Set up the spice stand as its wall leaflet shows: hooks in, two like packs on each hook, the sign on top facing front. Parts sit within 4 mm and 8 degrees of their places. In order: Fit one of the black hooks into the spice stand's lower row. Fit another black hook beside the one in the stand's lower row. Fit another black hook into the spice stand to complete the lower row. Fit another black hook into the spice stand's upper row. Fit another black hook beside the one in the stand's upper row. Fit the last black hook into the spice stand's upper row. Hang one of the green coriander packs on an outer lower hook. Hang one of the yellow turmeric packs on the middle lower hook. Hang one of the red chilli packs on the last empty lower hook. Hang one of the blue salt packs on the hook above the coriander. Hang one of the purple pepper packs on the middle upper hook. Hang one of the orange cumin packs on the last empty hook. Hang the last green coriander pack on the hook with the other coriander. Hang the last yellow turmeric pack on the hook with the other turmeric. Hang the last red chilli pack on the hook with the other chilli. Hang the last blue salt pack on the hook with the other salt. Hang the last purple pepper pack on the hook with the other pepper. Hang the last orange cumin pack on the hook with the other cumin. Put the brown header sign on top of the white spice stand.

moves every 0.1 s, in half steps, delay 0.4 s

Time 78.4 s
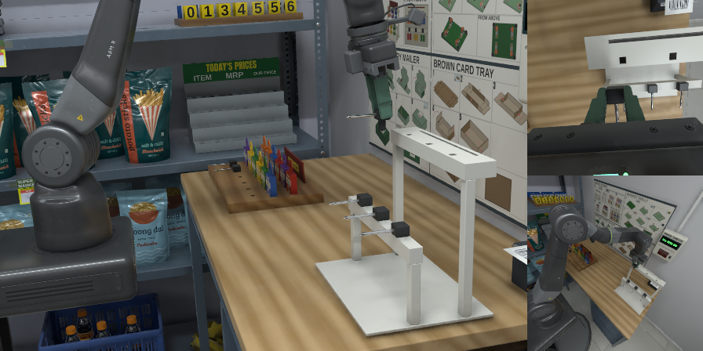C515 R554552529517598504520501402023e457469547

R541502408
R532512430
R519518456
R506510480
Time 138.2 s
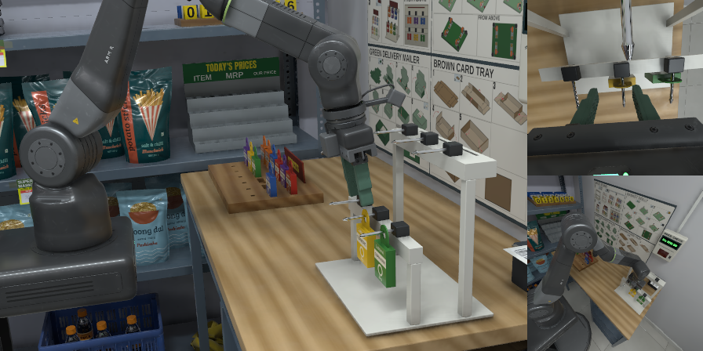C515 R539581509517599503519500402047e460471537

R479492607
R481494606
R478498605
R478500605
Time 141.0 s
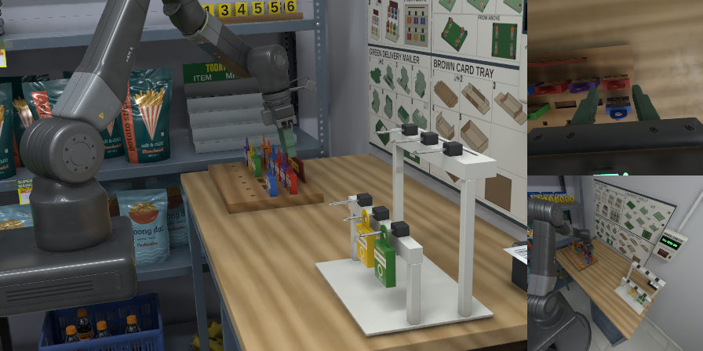C515 R515594641517598503520500402047e447477598

hold
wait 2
R499510498
R499522498
R499534498
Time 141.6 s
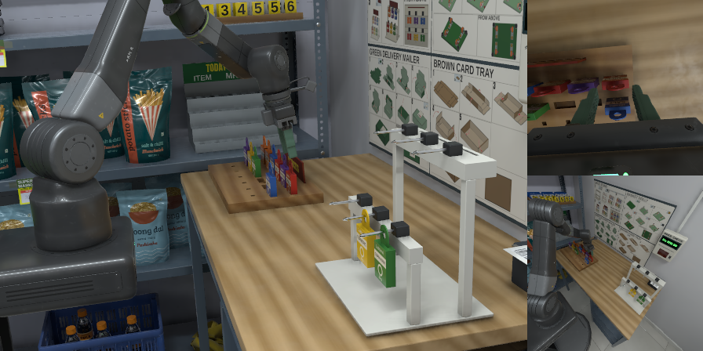C515 R515594641517598503520500402047e447477598

R498538496
R498534496
R498524496
R499510498
hold
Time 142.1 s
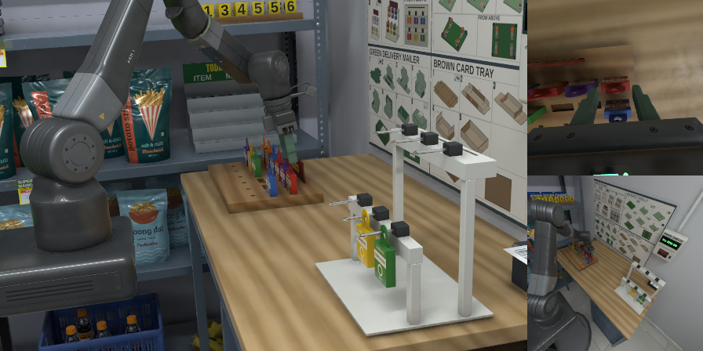C515 R516599641517598503520500402047e449479600

hold
R497498499500500500460
R497498499500500500460
R498498496502500499460
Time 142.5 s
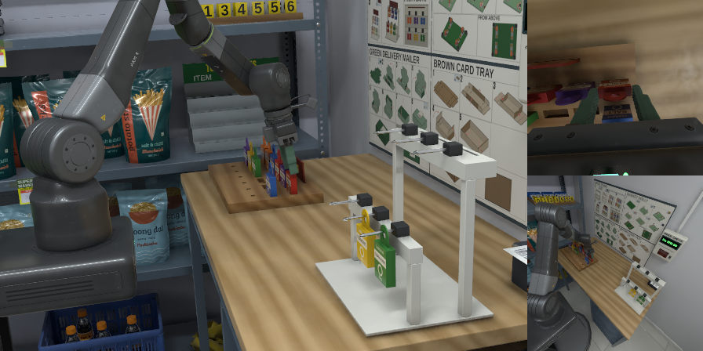C515 R516604641517598503520500402047e451481602

hold
R498498496500500500460
R499498498500500500490
R497498499500500500490
R499498498500500500490
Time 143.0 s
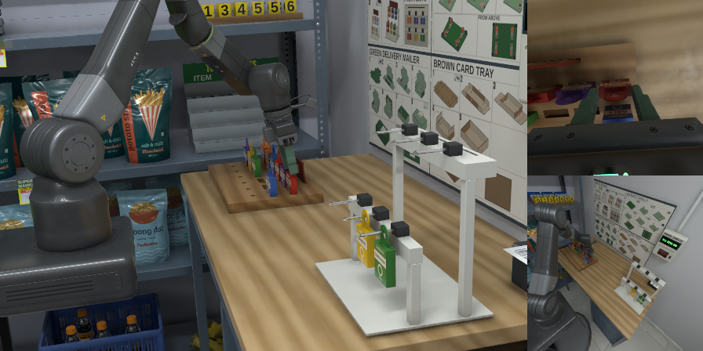C515 R515604641517598504520500402042e451481602

hold
hold
hold
hold
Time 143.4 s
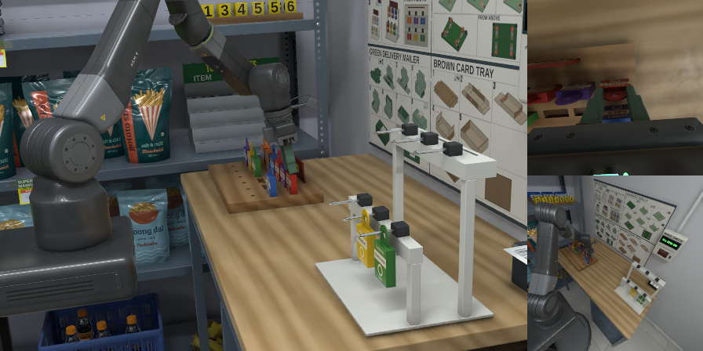C515 R515604641517598504520500402030e451481602

hold
R497478497
R497460497
R497454493
R499462483
R497464455
R495466427
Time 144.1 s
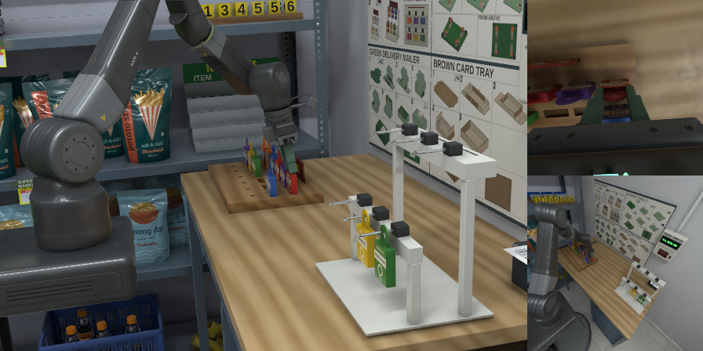C515 R516603641517598503520500402030e451481601

R492472407
R492480396
R493486389
R493490389
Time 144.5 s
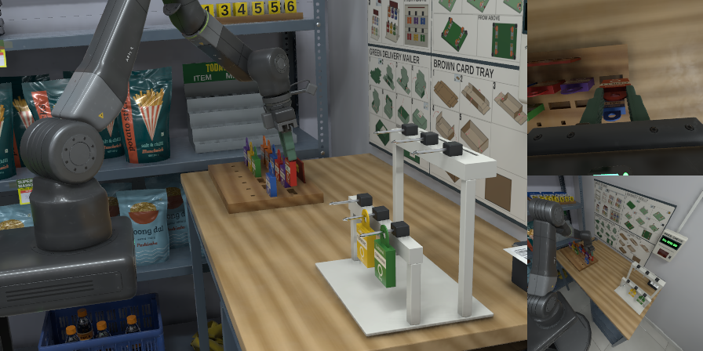C515 R515594636517598504520500402030e447476595

R494494391
R495494390
R495496390
R495498390
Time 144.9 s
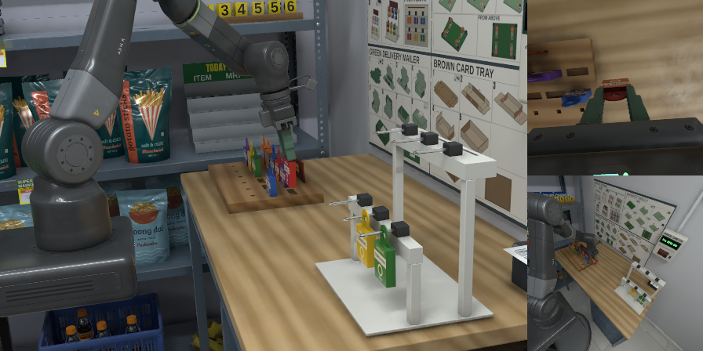C515 R514590614517598504520500402030e444468582

R498500391
R498500391
R500500390
R500502390
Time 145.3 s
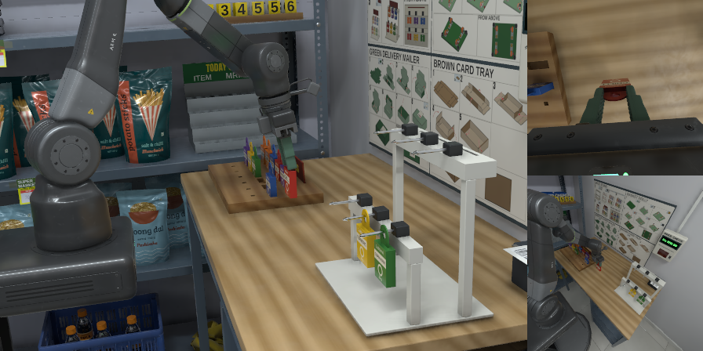C515 R513589590517598504520501402030e442464571

R503502391
R505502392
R510504392
R515506394
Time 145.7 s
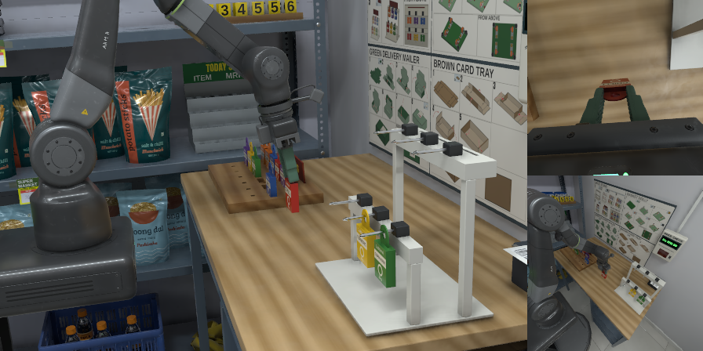C515 R513589566517598504520501402030e441462561

R523506397
R529504405
R533504434
R534502464
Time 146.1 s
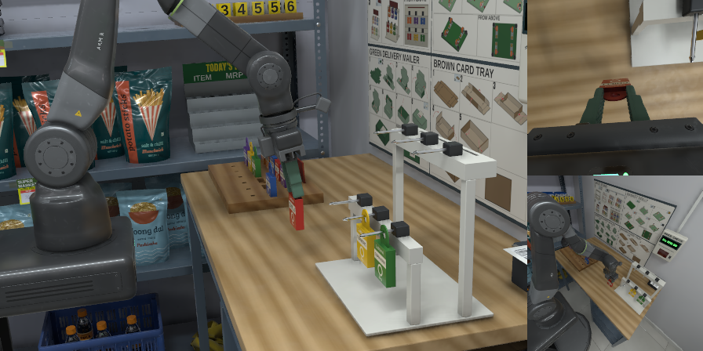C515 R514590542517598504520501402030e444463552

R521500488
hold
hold
hold
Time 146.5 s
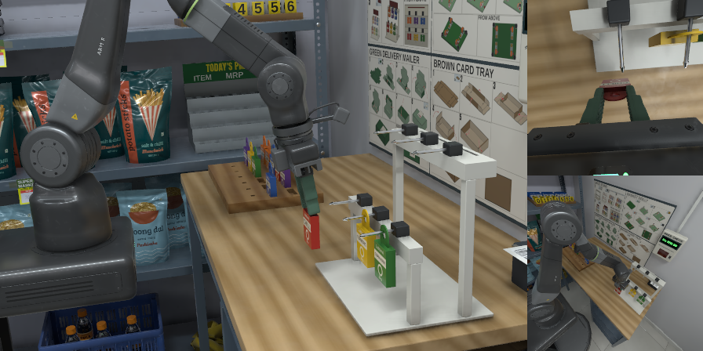C515 R520591523517598504520501402030e451466544

hold
hold
R499498503
R498498505
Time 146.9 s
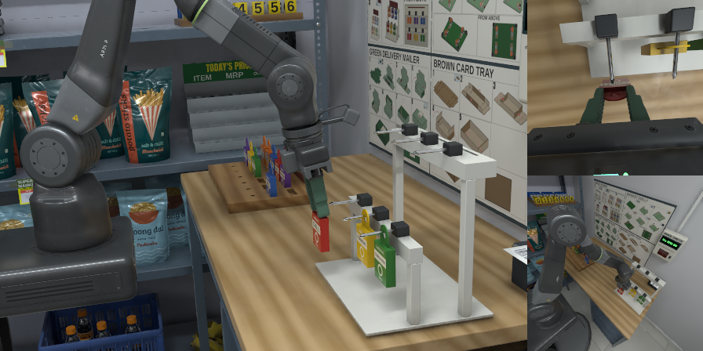C515 R523592521517598504520500402030e453467543

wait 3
R511498504500502500500
R523498507501504502500
R533500509
R539498508
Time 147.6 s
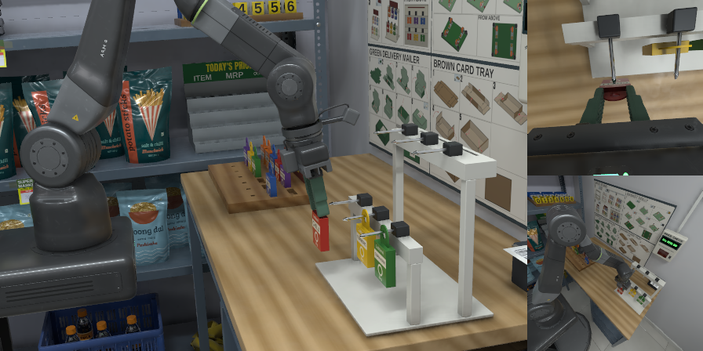C515 R523591522517598503520500402030e453467543

R538498507
R534500506
R525504506
R516506506
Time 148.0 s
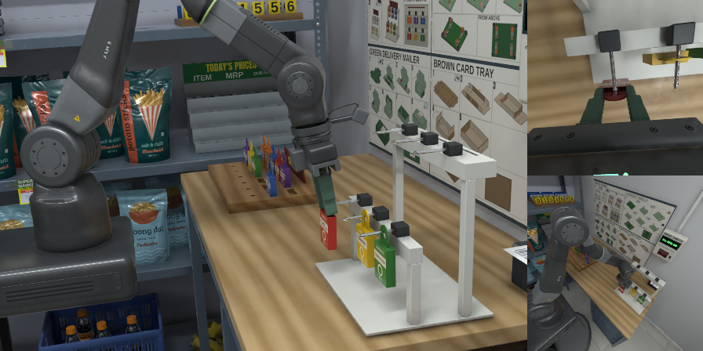C515 R528591523516599504518501402030e456469544

R506504504
hold
hold
R498498501500500500517
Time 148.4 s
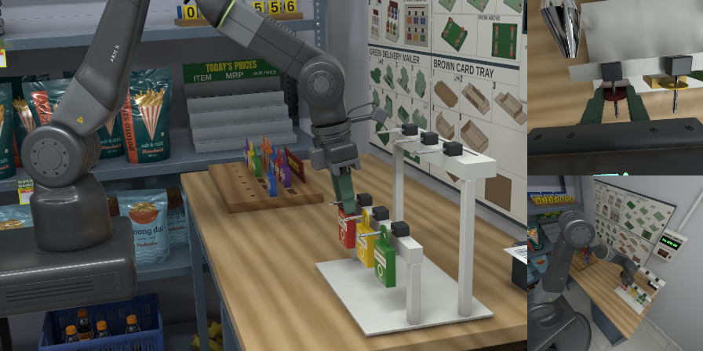C515 R536592524516599504518501402030e461472544

hold
hold
hold
hold
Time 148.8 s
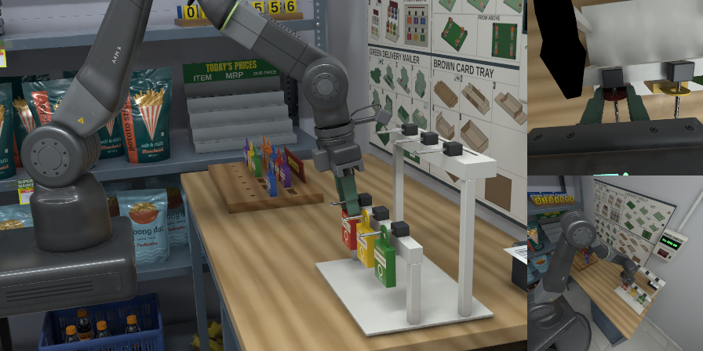C515 R537593525516599504518501402030e462472544

hold
R496478500
R493460499
R492456502
R492460510
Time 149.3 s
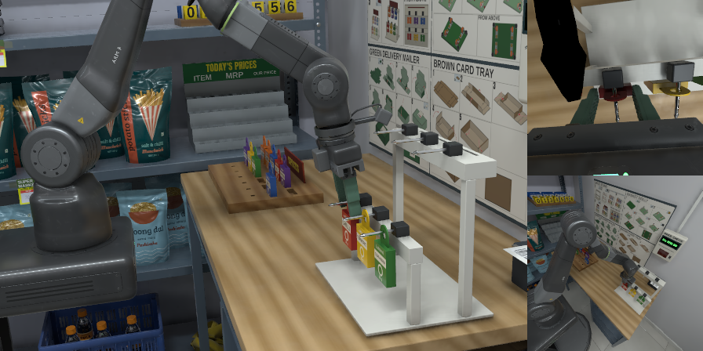C515 R537593525516599504518501402047e462472544

R485464535
R477468561
R470476584
R467484597
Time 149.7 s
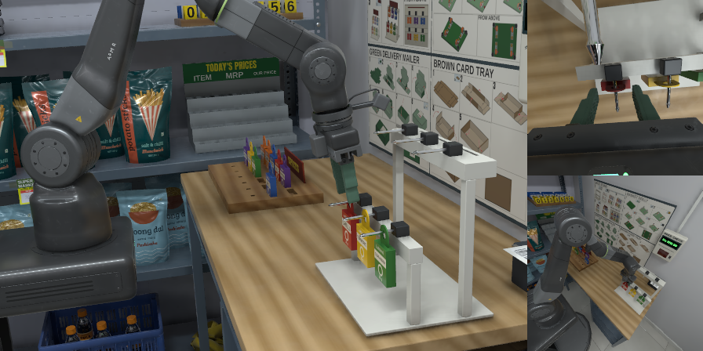C515 R536585525516599504518501402047e458470544

R466490604
R466496604
R466500604
R468502603
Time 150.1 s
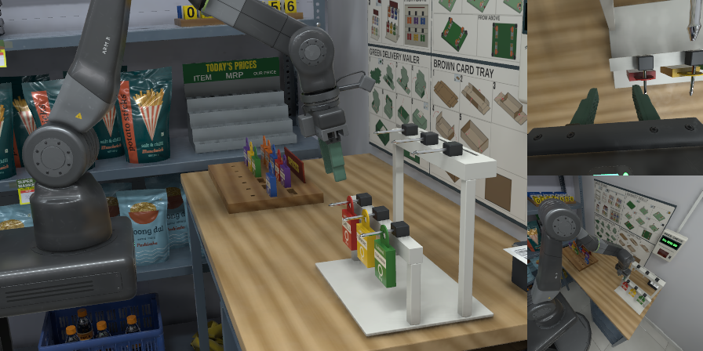C515 R531579539516599503518500402047e451466550

R469504605502498499500
R468508603
R468508603
R468510603
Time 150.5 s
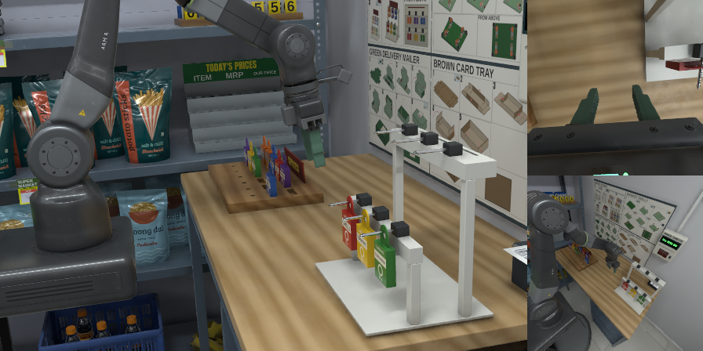C515 R524579562517599503518500402047e444463558

R468512603
R468512603
R470514602
R470516602500498500500
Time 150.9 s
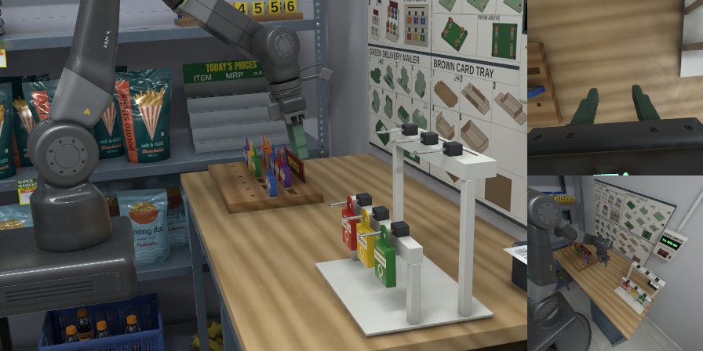C515 R518581585517598503519500402047e440463566

R472518601
R472520601
R470526597502500499500
R471528590
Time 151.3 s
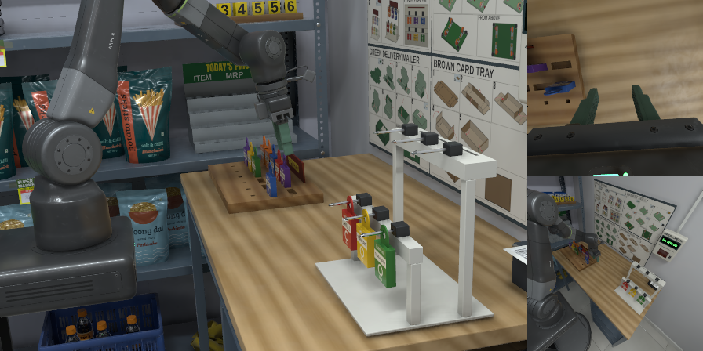C515 R511584608517599503519500402047e439464575

R478530567
R486528542
R495516518
hold
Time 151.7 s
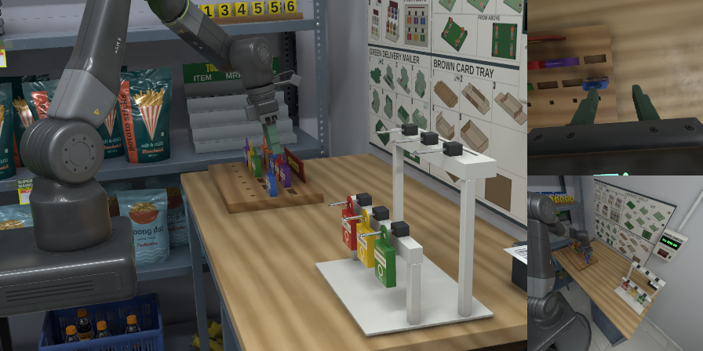C515 R505589630517598503519499402047e439468587

hold
hold
hold
hold
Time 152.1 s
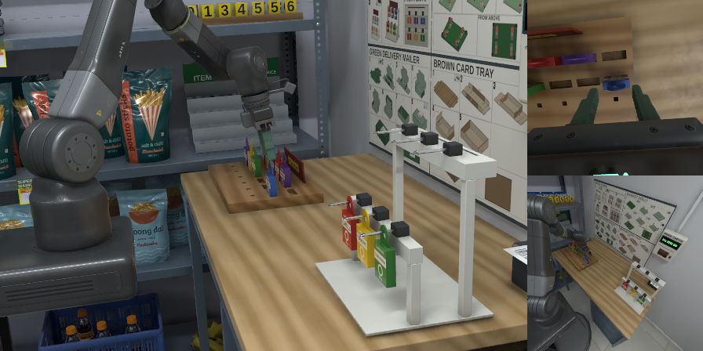C515 R503594639517598503519500402047e440472595

R498498496
R499498494
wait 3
R499510498
R499522498
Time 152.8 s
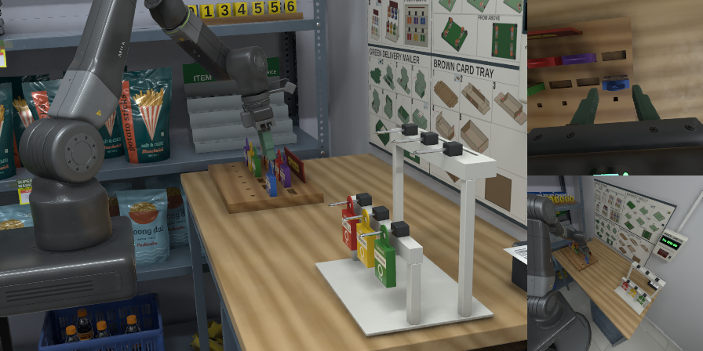C515 R503594638517598503519500402047e440472595

R499534498
R497540499
R497534499
R498522496
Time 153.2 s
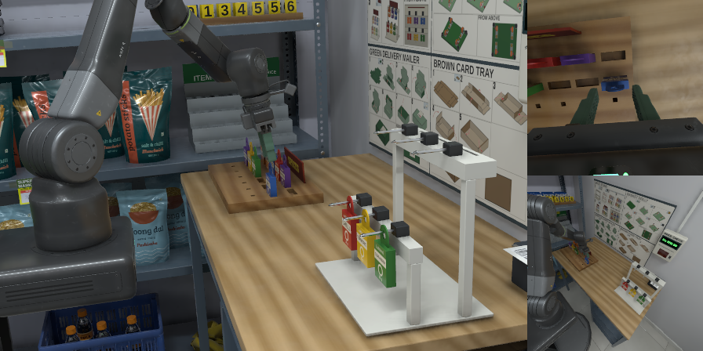C515 R503596638517598503519500402047e441473595

R498510496
hold
hold
R499498498500498500460
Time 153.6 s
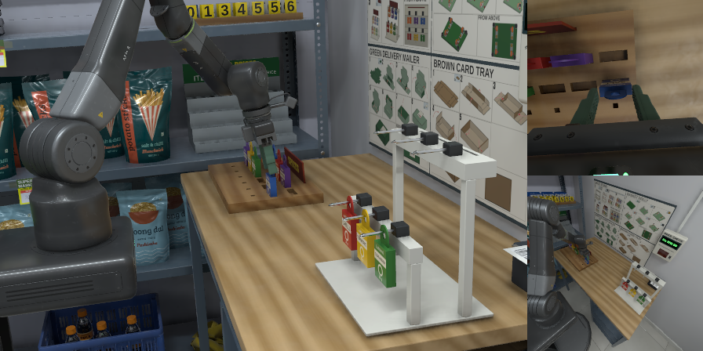C515 R503603638517598503520500402047e444476599

R499498498500498500460
R498498496500500500460
hold
R499498498502500499469
hold
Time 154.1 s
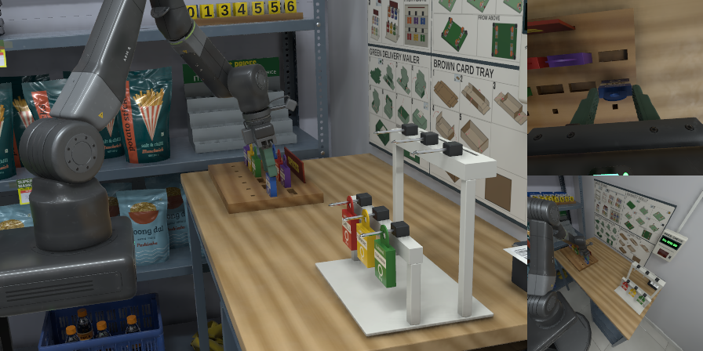C515 R503604638517598503520500402047e444477600

hold
hold
hold
hold
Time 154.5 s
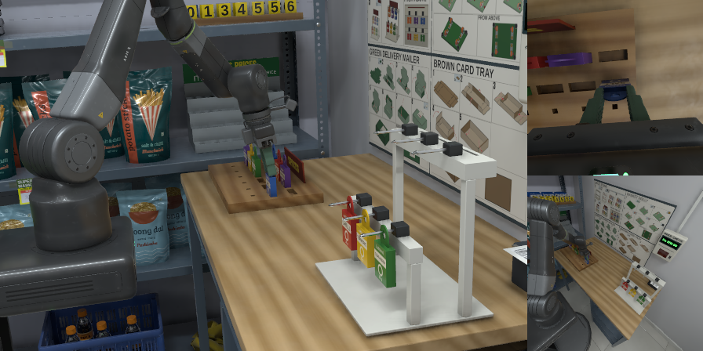C515 R503604638517598504520500402031e444477600

R498480496
R498462496
R499454494
R500456487
R505450463
R508446437
R512448415
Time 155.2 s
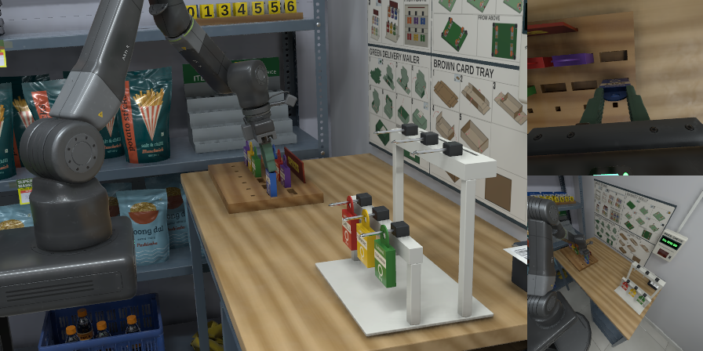C515 R503600638517598504520501402030e443475598

R516456405
R516462400
R517466398
R518470397
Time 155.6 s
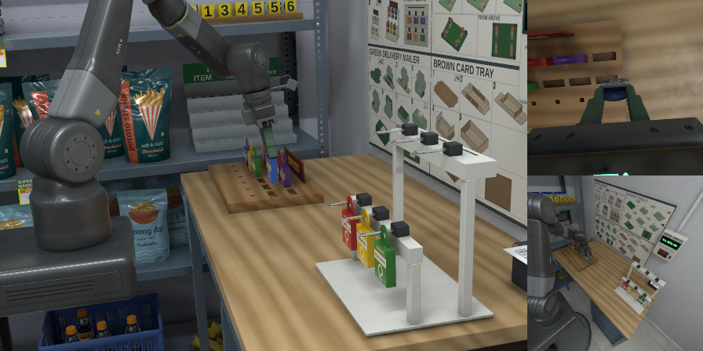C515 R504590631517598504520501402030e439469589

R518474397
R518476397
R518476397
R520478396
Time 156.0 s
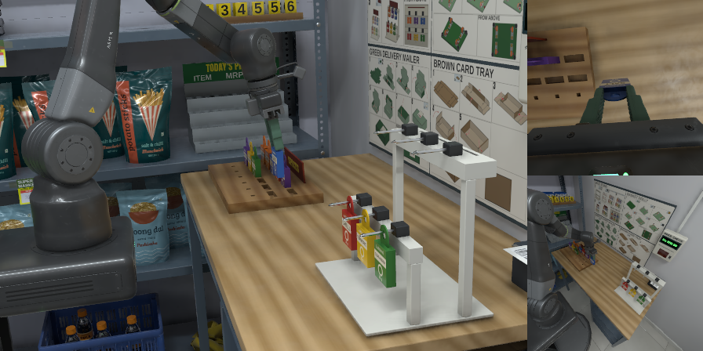C515 R508581609517598505520501402030e435463575

R521480398
R521480398
R523480397498502501500
R525482396
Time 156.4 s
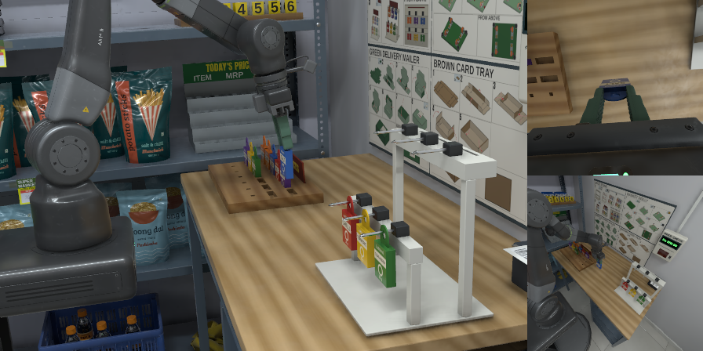C515 R512576587517598505520501402030e433460565

R526482398
R524484399
R526484398
R527484397
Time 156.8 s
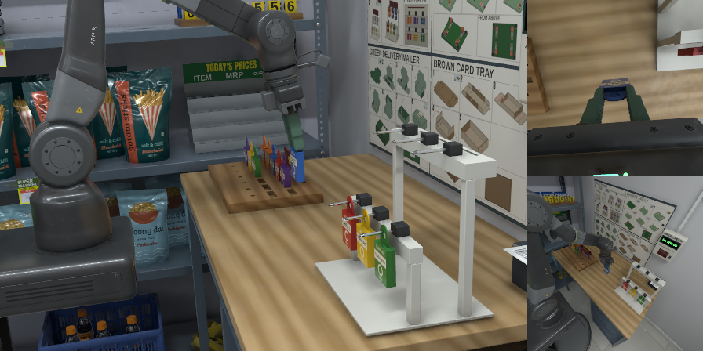C515 R517572564517598504520501402030e433459557

R528486399
R531486400
R531486400
R534486401
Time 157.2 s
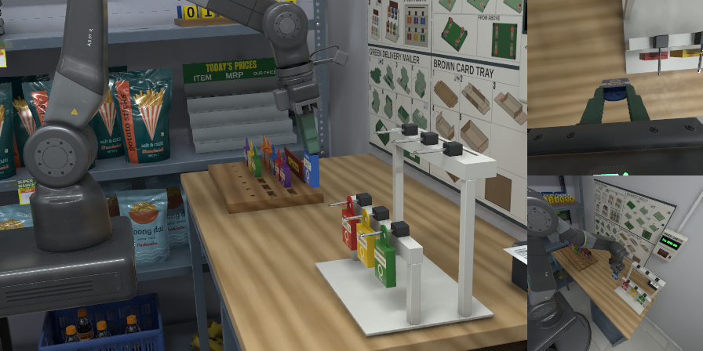C515 R523568542517598504520501402030e436460551

R536486402
R540488405
R545488407
R553488414
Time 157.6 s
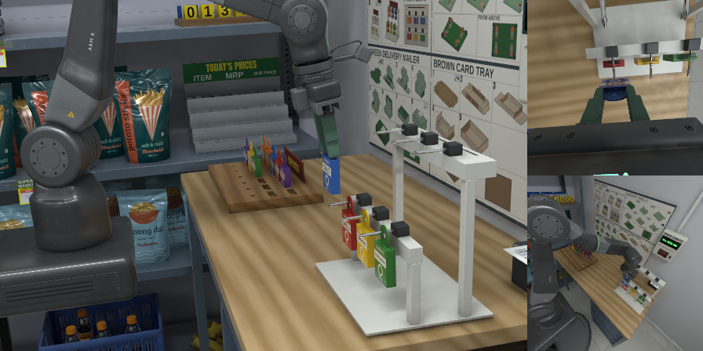C515 R530565519517599504520501402030e443463544

R559490427
R553494453
R543496478
R522496496
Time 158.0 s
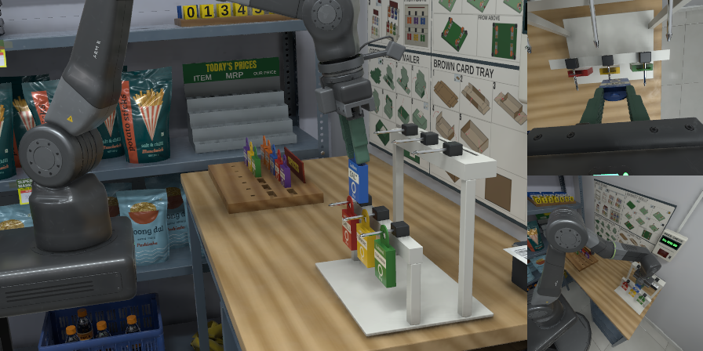C515 R539563498517599504520501402030e454468535

hold
hold
R498496501
hold
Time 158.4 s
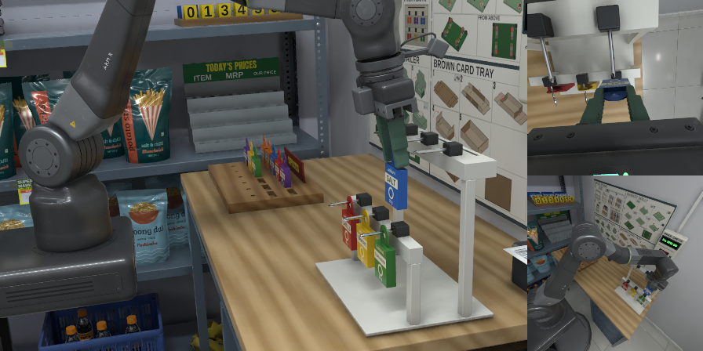C515 R551561486516599504520501402030e464476528

R499498503
R510498507
R522498510
R532498512498502501500
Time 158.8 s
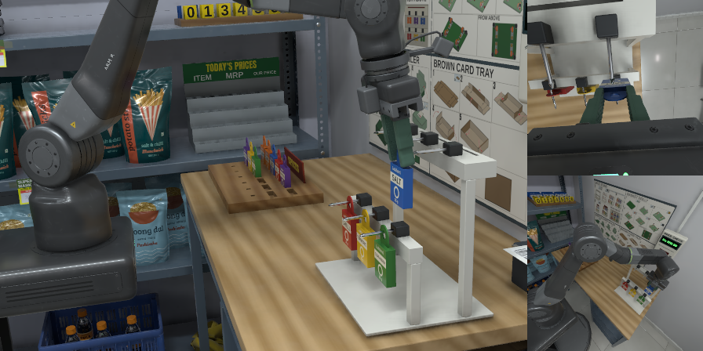C515 R552561486517599504520500402030e465476528

R535500510
R537498509
R535498508
R526502508
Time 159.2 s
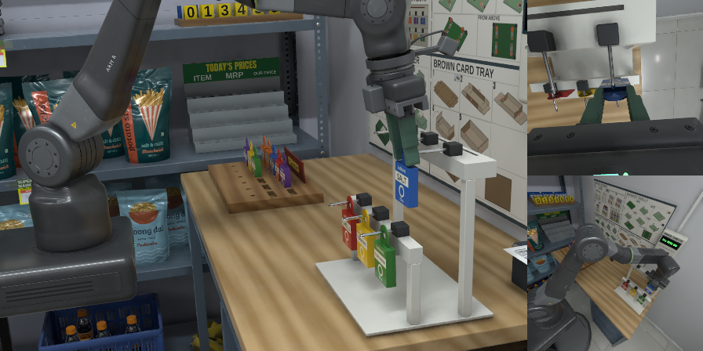C515 R555561487517599504520500402030e467478528

R516508506
hold
hold
hold
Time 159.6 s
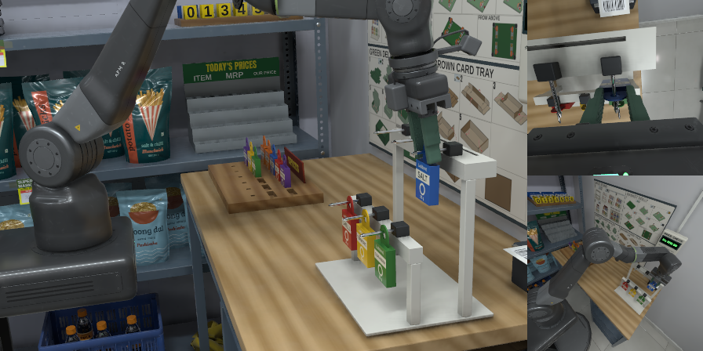C515 R563561489516599503519500402030e473482528

hold
hold
hold
R497498503
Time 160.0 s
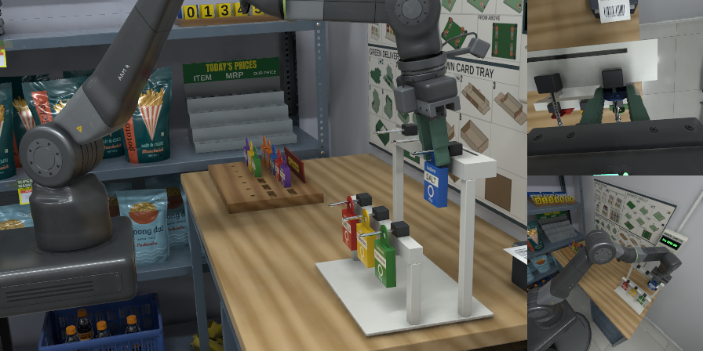C515 R566563489516599503519500402030e475484528

R496498506
hold
hold
hold
R496498502500500500517
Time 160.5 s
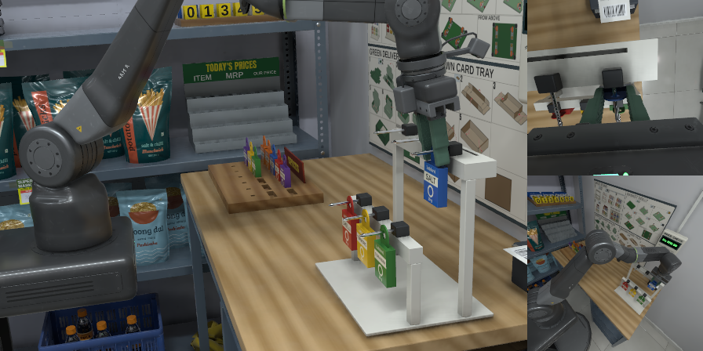C515 R566563489516599503519500402030e475484528

hold
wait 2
R498498501
hold
hold
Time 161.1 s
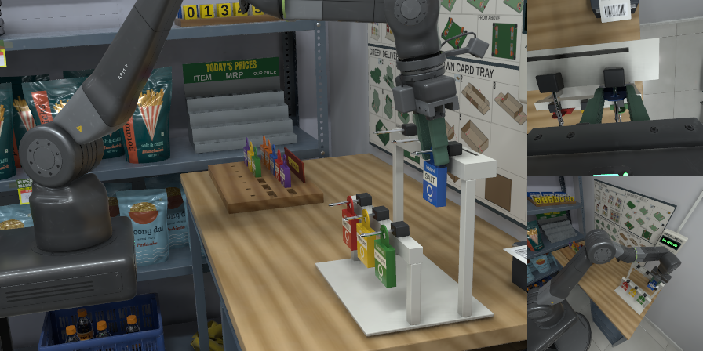C515 R565563490516599503519500402038e475484529

hold
R495478503
R493458503
R492452506
R491458513
R482464537
